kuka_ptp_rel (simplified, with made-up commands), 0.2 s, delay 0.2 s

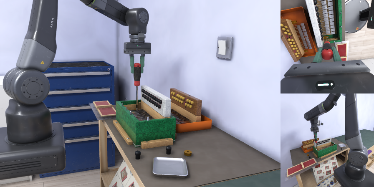R joints -25 24 86 0 70 118, 496 134 236, 0 0 -100, -100 6 0, 31. Torso joints 487. Base. Camera 161 -893 387, 32 92 -23, 95 -32 1

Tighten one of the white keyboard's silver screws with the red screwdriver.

PTP_REL {A1 0.11, A2 -0.49, A3 0.66, A4 0.14, A5 -0.58, A6 -23.02}
GRIP(22.4)
